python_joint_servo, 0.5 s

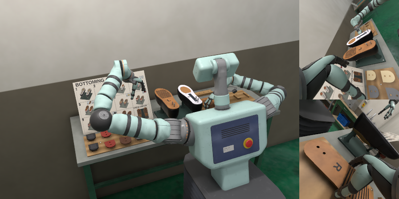R joints 57 73 -32 111 -98 86 110, 482 -207 20, -1 0 -100, 1 100 -1, 74, tips 13 -4 104, 18 82 105, 3 84 105. L joints 67 110 -18 115 -74 87 138, 435 285 249, 0 0 -100, -58 82 0, 81, tips 13 10 103, 18 -89 104, 3 -90 105. Torso joints 119. Base. Camera -710 601 913, 82 -27 -51, -33 -94 -4
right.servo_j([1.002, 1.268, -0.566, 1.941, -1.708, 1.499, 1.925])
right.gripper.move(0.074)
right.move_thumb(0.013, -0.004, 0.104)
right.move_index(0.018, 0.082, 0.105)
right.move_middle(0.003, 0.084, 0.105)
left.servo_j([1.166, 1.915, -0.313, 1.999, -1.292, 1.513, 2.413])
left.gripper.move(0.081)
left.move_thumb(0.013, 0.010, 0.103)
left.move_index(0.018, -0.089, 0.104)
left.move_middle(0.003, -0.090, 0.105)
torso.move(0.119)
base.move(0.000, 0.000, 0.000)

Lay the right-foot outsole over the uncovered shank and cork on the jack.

right.servo_j([1.039, 1.279, -0.555, 1.947, -1.694, 1.531, 1.941])
right.gripper.move(0.056)
right.move_thumb(0.014, 0.018, 0.105)
right.move_index(0.018, 0.071, 0.108)
right.move_middle(0.003, 0.078, 0.105)
left.servo_j([1.165, 1.917, -0.313, 1.999, -1.289, 1.510, 2.412])
